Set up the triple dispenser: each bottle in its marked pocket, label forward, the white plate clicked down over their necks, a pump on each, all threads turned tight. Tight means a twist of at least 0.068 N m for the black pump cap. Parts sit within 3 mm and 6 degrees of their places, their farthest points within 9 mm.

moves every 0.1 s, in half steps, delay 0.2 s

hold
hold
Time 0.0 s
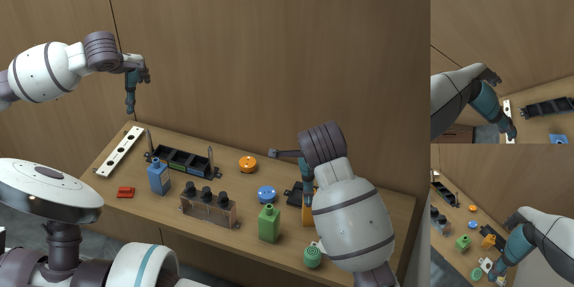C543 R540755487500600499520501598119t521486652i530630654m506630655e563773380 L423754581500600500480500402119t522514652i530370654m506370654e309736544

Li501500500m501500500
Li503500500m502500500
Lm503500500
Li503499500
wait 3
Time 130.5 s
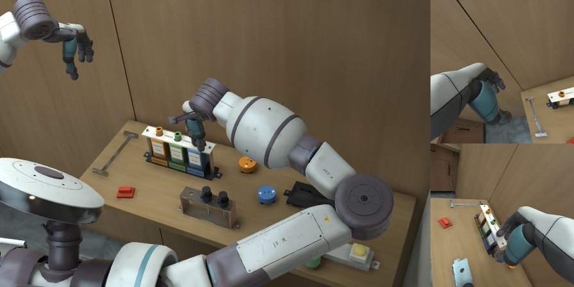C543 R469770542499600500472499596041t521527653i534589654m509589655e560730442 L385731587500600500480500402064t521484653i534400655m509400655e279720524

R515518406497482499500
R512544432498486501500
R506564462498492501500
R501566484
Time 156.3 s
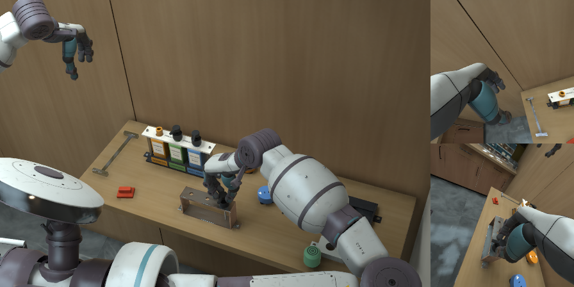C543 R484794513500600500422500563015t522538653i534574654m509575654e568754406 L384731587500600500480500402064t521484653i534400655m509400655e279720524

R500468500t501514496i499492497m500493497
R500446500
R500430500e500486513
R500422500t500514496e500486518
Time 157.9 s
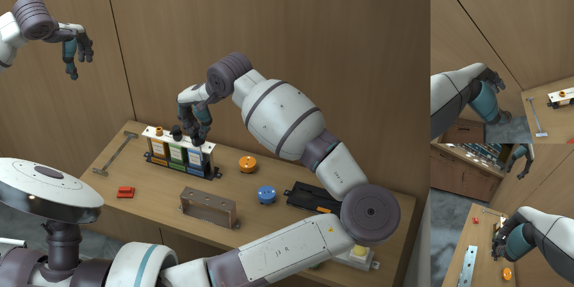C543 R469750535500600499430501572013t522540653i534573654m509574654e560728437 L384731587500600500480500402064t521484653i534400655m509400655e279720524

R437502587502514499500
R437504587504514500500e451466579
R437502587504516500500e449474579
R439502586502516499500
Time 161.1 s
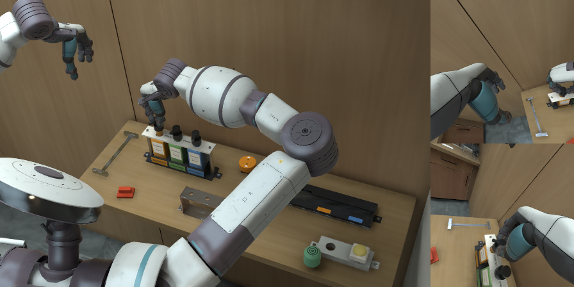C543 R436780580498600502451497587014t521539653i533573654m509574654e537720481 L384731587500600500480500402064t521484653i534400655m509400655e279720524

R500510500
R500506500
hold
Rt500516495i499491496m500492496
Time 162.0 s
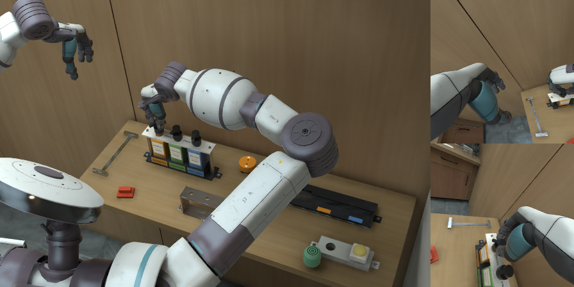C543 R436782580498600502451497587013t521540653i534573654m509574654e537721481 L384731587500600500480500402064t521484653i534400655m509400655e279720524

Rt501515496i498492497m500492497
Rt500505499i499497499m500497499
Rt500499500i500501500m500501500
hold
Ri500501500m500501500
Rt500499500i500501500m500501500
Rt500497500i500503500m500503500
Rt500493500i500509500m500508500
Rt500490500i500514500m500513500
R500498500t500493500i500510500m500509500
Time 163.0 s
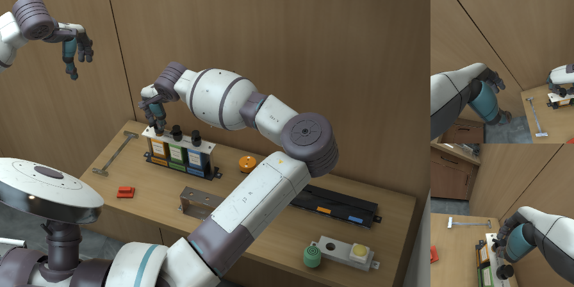C543 R436782580498600502451497587020t521536653i534576654m508577654e537721481 L384731587500600500480500402064t521484653i534400655m509400655e279720524

hold
hold
Rt501500500
R501500502496500497500
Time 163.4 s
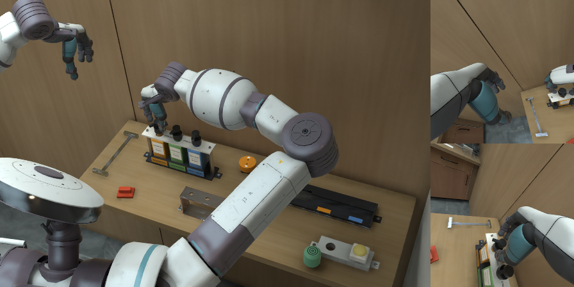C543 R436782580498600502451497587039t521528653i534588654m508588654e537721481 L384731587500600500480500402064t521484653i534400655m509400655e279720524

R496500502494500496500
R487500500496496497500
R477500498499490498500
R467500500499488498500
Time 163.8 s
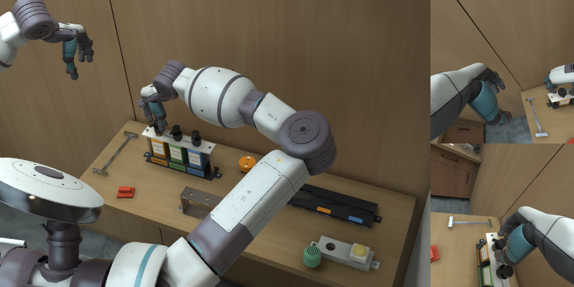C543 R435782580499600500451500587039t521528653i534588654m508588654e536720482 L384731587500600500480500402064t521484653i534400655m509400655e279720524

R460500504500488500500e479504525
R459500515500488500500e477510531
R466502527500488500500
R480500536500488500500
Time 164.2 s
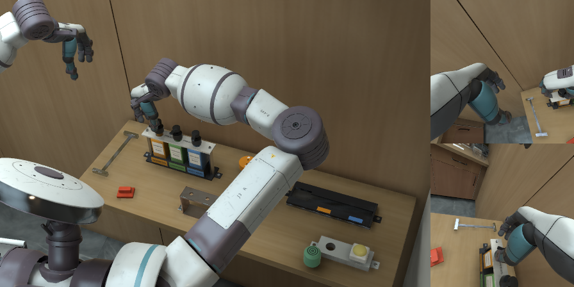C543 R428782581500600500444500583039t521528653i534588654m508588654e532720486 L384731587500600500480500402064t521484653i534400655m509400655e279720524

R492502539501488502500
R507500539501490502500
R523502534500490500500
R533500524
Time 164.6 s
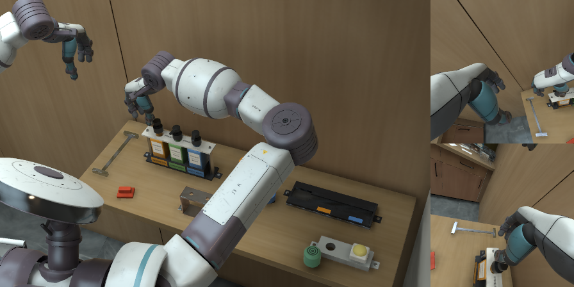C543 R424782588500600499436500577039t522528653i534588654m508588654e527723493 L384731587500600500480500402064t521484653i534400655m509400655e279720524

R539502512
R541500498
R540500486t499500500
R534500473t499500501e531510472
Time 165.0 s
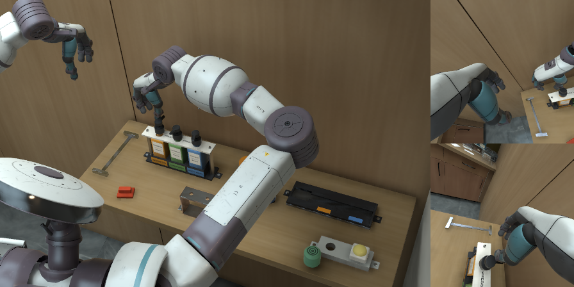C543 R431783593500600499434501575038t522529653i534588654m508588654e528726493 L384731587500600500480500402064t521484653i534400655m509400655e279720524

R523502465t499500501
R507502459
R493500457
R480500463t500499500
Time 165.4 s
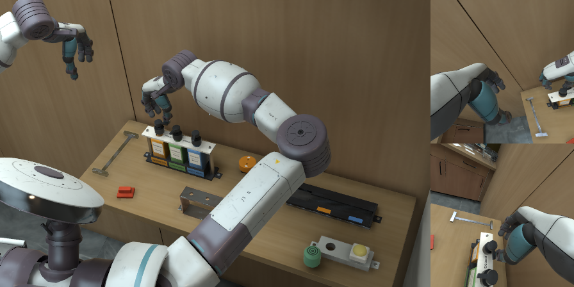C543 R438783587500600500434500575038t521529654i534588654m508588654e534727487 L384731587500600500480500402064t521484653i534400655m509400655e279720524

R469500472
R460500486
R456502496
R459502513e475500527
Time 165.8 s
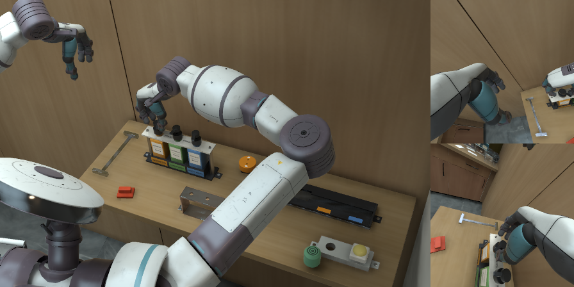C543 R433783580500600500434500575039t521528654i534588654m508588654e536725484 L384731587500600500480500402064t521484653i534400655m509400655e279720524

R465500525t501500499
R477502535
R488500541t501501499
R504500540
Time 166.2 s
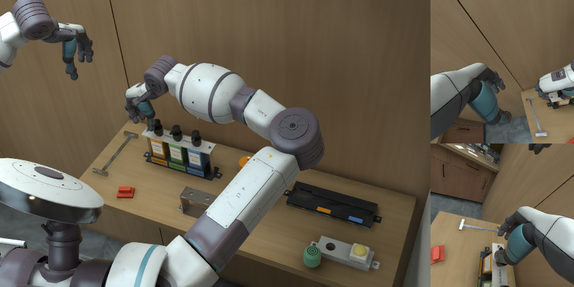C543 R425783583500600499434501575040t521528653i534588654m508588654e530724490 L384731587500600500480500402064t521484653i534400655m509400655e279720524

R515500537
R530500530t500501500
R539502521
R545502505
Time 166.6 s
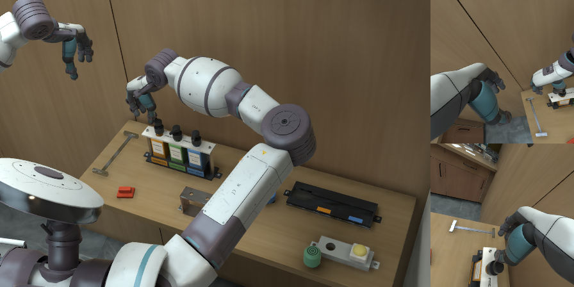C543 R426783591500600499434501575039t522528653i534588654m508588654e526725494 L384731587500600500480500402064t521484653i534400655m509400655e279720524

R542500491
R535498477t499500501e531510472
R527500467
R512502461t499499501
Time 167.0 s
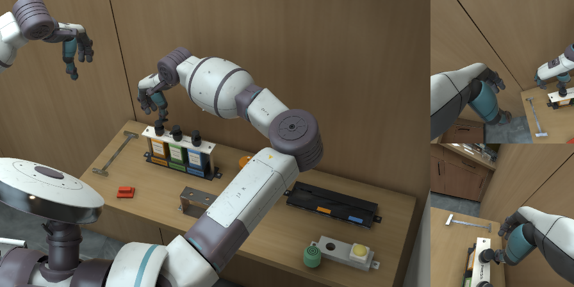C543 R435783592500600499434500575038t522529653i534588654m508588654e530727491 L384731587500600500480500402064t521484653i534400655m509400655e279720524

R500500458
R486500460
R476500467
R473502480
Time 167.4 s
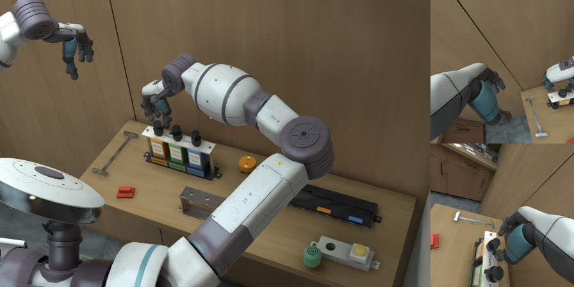C543 R437783583500600500434500575038t521529654i534588654m508588654e536727485 L384731587500600500480500402064t521484653i534400655m509400655e279720524

R479502492
R496500500t501499499
R513500505
R520500506
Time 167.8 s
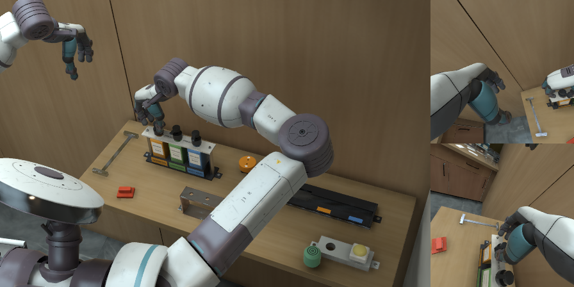C543 R432784579500600500434501575038t521529654i534588654m508588654e535725485 L384731587500600500480500402064t521484653i534400655m509400655e279720524

R515500504
R508500503
Rt500501500
hold
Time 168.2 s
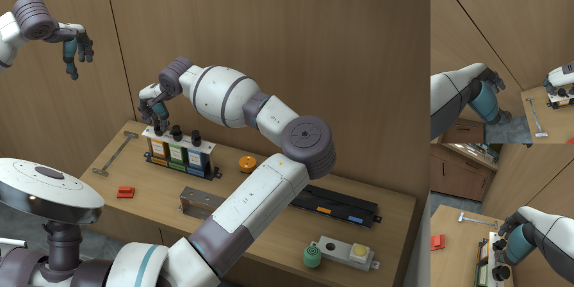C543 R436783580500600499434500575039t521528653i534588654m508588654e536726484 L385731587500600500480500402064t521484653i534400655m509400655e279720524

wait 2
Rt500502500i500497500m501497500
Rt500504500i500496500m501496500
Ri500496500
Ri500496500m500496500
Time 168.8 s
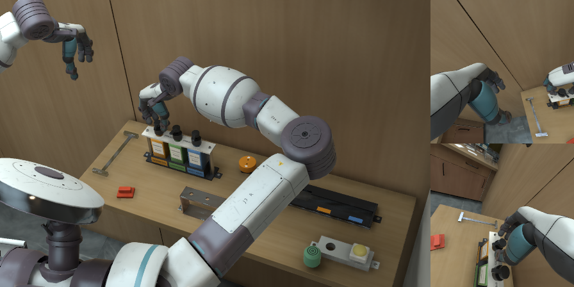C543 R436784581500600499434500575036t522530653i534586654m509586654e537726484 L384731587500600500480500402064t521484653i534400655m509400655e279720524

Rt500503500i500496500m500496500
Ri500496500m500496500
Rt500503500i500496500m500496500
Rt500503500i500496500m500496500
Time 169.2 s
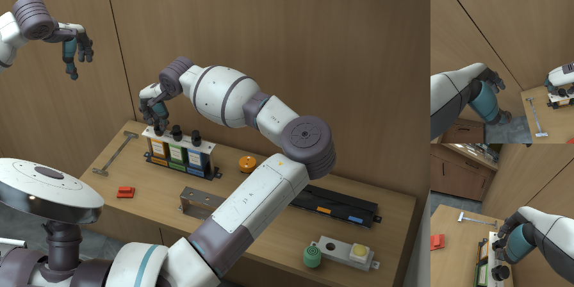C543 R436784581500600499434500575027t522533653i534581654m509581654e536726484 L384731587500600500480500402064t521484653i534400655m509400655e279720524

Rt500503500i500496500m500496500
Rt500503500i500496500m500496500
Rt499503500i500496500m500496500
Rt499500500i500495500m500499500
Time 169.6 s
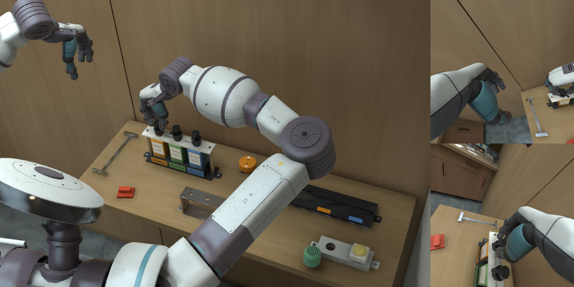C543 R436783581500600499434500575019t522537653i534576654m509577654e536726484 L384731587500600500480500402064t521484653i534400655m509400655e279720524

Rt500499500i500495500m500501500
Rt500505499i499498499m499498499
Rt501513497i499497498m499495498
Rt501511498i499499499
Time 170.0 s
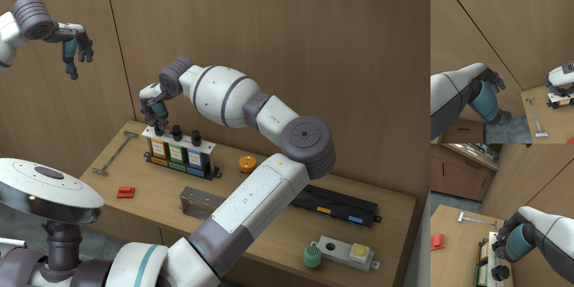C543 R436783581500600499434500575018t521536653i534572655m509576654e536726484 L384731587500600500480500402064t521484653i534400655m509400655e279720524

Rt501508498m500497499
Rt501508498i499496499m500496499
Rt501509497i499495498m500495498
hold
Rt501511497i499494498m500493498
Re505516502
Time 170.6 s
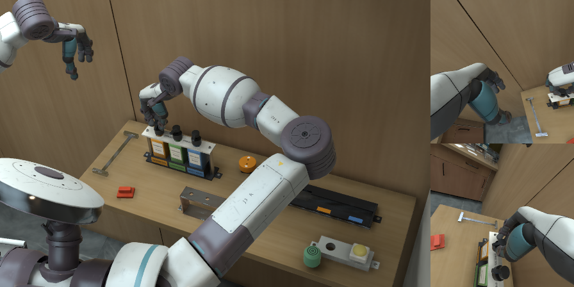C543 R436783581500600499434500575015t522539653i533574654m509575654e536726484 L384731587500600500480500402064t521484653i534400655m509400655e279720524

Rt501512497e508536507
Re509546509
Rt501513497i499494498e508542507
Rm499493497e504540509
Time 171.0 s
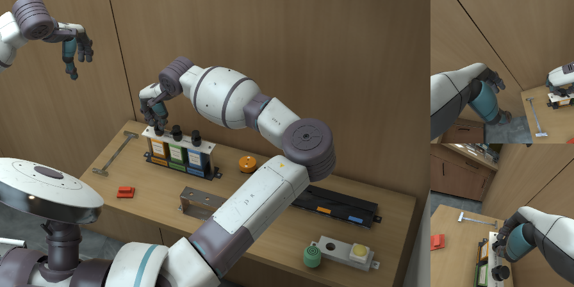C543 R436783580500600500434500575014t522539653i533573654m509574654e537729485 L384731587500600500480500402064t521484653i534400655m509400655e279720524

Re505542506
R500500500500502500500t501514496e502540510
R500500500500510500500i499493498e503528505
R500500500500522500500t501515496m500492497
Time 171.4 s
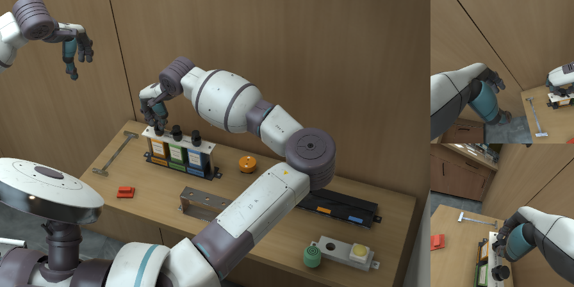C543 R436784580500600499434500575014t522539653i534573654m509574654e538738486 L384731587500600500480500402064t521484653i534400655m509400655e279720524

R500500500500540500500
R500500500500554500500e495470498
R497500499500558500500
R498500501500558500500
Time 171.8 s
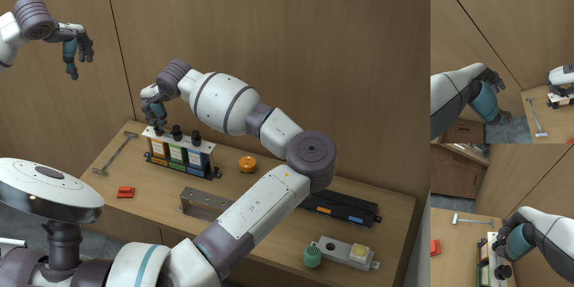C543 R436784581500600499448500585014t522539653i534573654m509574654e538739487 L384731587500600500480500402064t521484653i534400655m509400655e279720524

R500500500502552499500e478474515
R500500500501546497500
R500500500499542498500t504515496m499491496e475490523
R498500501500542500500e474496525
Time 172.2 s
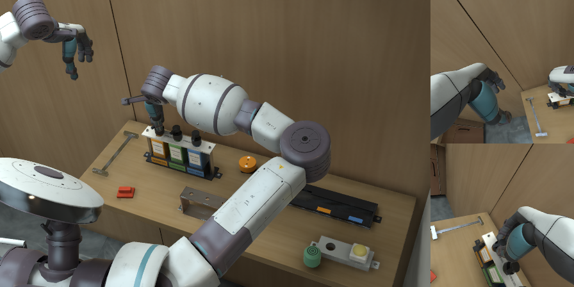C543 R436783581499600500487500599014t520539653i534572654m509575655e535733488 L384731587500600500480500402064t521484653i534400655m509400655e279720524

R500500500500542500500
R500500500499540498500e470488525
R500500500499532498500t507515496
R500500500499524498500
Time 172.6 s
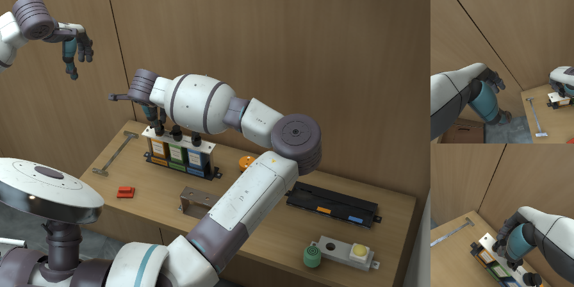C543 R436783581499600500518500598013t518539653i534572654m509575655e530731493 L384731587500600500480500402064t521484653i534400655m509400655e279720524

R500500500500494500500t510515496
hold
hold
hold
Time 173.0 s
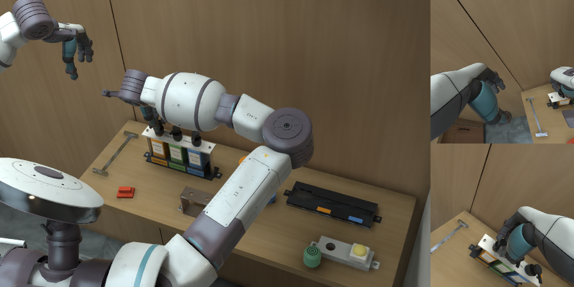C543 R435784581499600500530500595013t517540652i534571654m509575655e527729495 L384731587500600500480500402064t521484653i534400655m509400655e279720524

R500500500t510515496m500490496
R500500500500502500500t507511498i499496499m500493497
Rt502503499i500499499m500498499
Rt500499500i500501500m499500500
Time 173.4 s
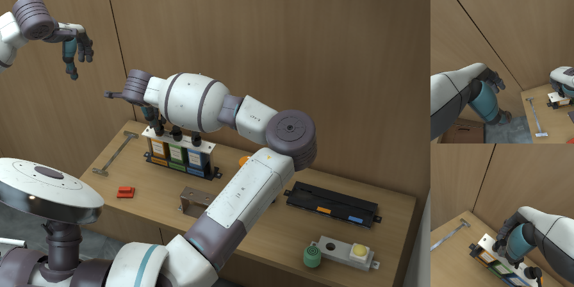C543 R435783581499600500527500596013t518540652i534571654m509575655e528730494 L384731587500600500480500402064t521484653i534400655m509400655e279720524

Rm500501500
Rt501499500i500501500m500501500
Ri500501500m500501500
Rt501497500i500504500m500503500
Rt502493500i500511500m500508500
Rt504489500i499516500m500510500
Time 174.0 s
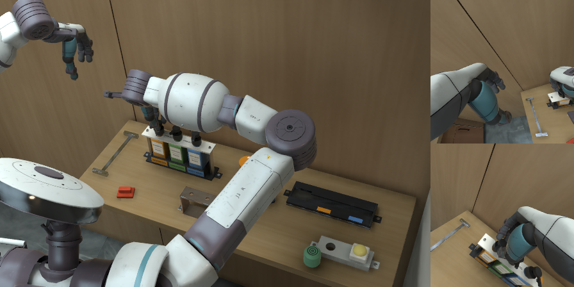C543 R436783581499600500528500596017t517537653i535573654m509577655e528730495 L384731587500600500480500402064t521484653i534400655m509400655e279720524

Rt503488501i499514501m500511500
Rt502492501m500508500
Rt501497500
Ri500501500
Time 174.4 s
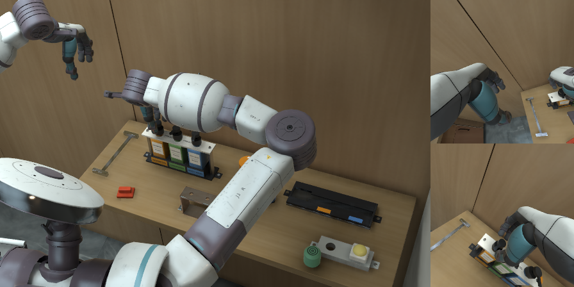C543 R436783581499600500528500596042t520526653i534589655m509588655e528730495 L384731587500600500480500402064t521484653i534400655m509400655e279720524

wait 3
R500498500
R500490500
R500478500
R500458500e498486496
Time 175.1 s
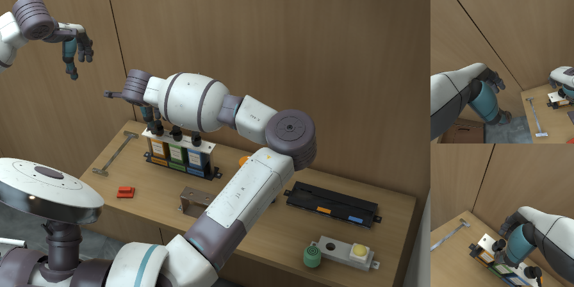C543 R436783581499600500528500596046t521525653i534591655m509591655e528729495 L384731587500600500480500402064t521484653i534400655m509400655e279720524

R497442495e497480495
R490430478e494468492
R480428458e494460487
R470442437e494462487
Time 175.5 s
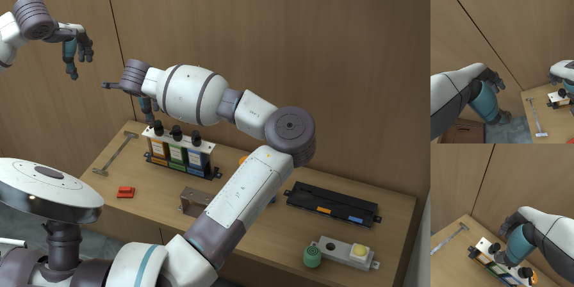C543 R435773580499600500528500596046t521525653i534591655m509591655e527726494 L384731587500600500480500402064t521484653i534400655m509400655e279720524

R466462423e495470489
R466474423e495470489
R470480432e490474494
R474486446e492482497
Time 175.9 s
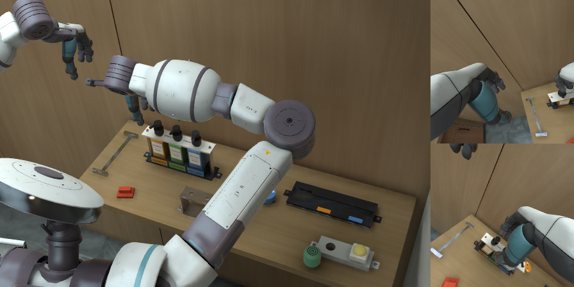C543 R429762566499600501528500596046t521525653i534591655m509591655e526719491 L384731587500600500480500402064t521484653i534400655m509400655e279720524

R480490458e493488499
R487494473
R492496484
R497498493
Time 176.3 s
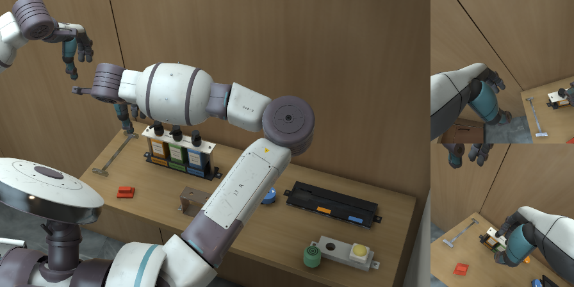C543 R424759555499600501528500596046t521525653i534591655m509591655e525714490 L384731587500600500480500402064t521484653i534400655m509400655e279720524

hold
hold
hold
hold
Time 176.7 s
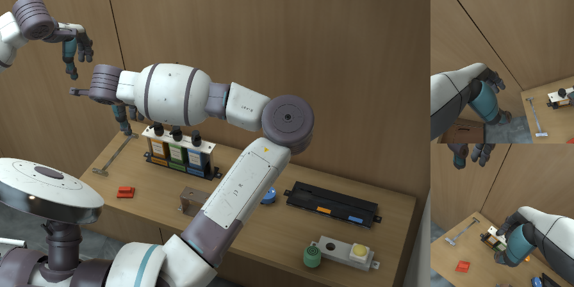C543 R423758553499600500528500596046t521525653i534591655m509591655e525713490 L384731587500600500480500402064t521484653i534400655m509400655e279720524

hold
hold
hold
hold
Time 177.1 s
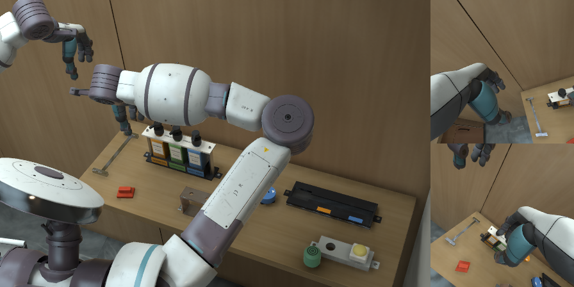C543 R423758554499600500528500596046t521525653i534591655m509591655e525713490 L384731587500600500480500402064t521484653i534400655m509400655e279720524

hold
hold
hold
hold
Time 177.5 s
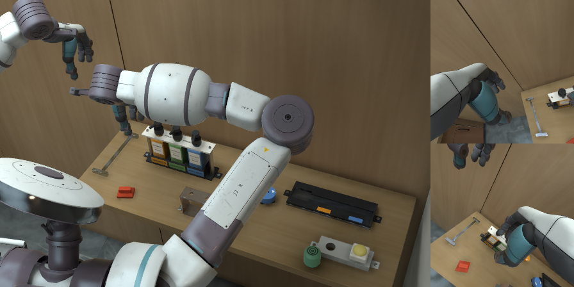C543 R423758554499600500528500596046t521525653i534591655m509591655e525713490 L384731587500600500480500402064t521484653i534400655m509400655e279720524

done
